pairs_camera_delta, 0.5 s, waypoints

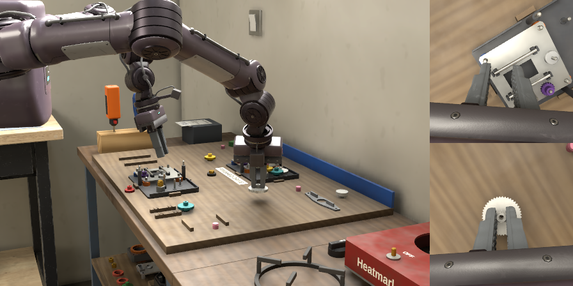R 105 95 1392, 5 83 55, 99 3 -13, 11. L -146 24 1587, 28 95 16, -22 23 -95, 25. Base. Camera 487, -1 -97 -24

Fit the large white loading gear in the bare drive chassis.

R: position x=-144 y=-31 z=+70 rotation rx=+0.0 ry=-0.1 rz=+0.2 grip=-10 | L: position x=+94 y=-30 z=+151 rotation rx=+0.1 ry=-28.4 rz=-11.2 grip=+15 | base forward=+0 left=+0 turn_left=+0.0
